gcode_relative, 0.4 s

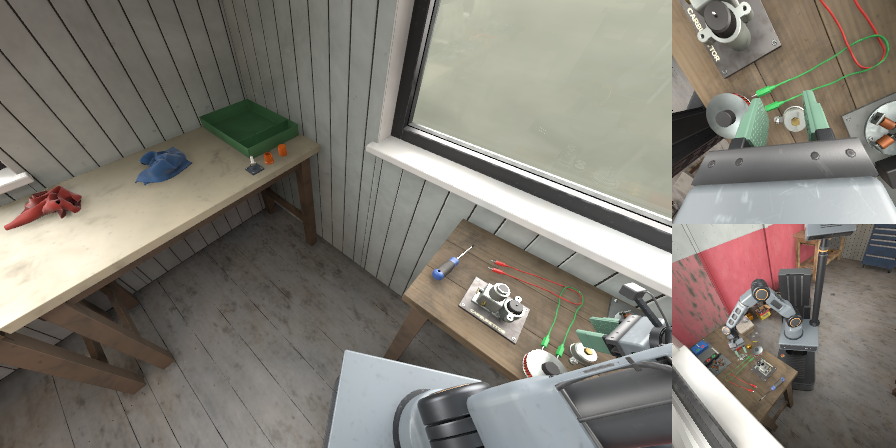R 314 -341 896, 42 33 -84, 67 -74 4, 44. Base. Head 12 49. Camera 16 182 1476, 64 14 -75, 21 -98 0

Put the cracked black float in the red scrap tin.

G91 G1 X30.2 Y78.9 Z27.0 A0.7 B0.1 C9.6 S52.9
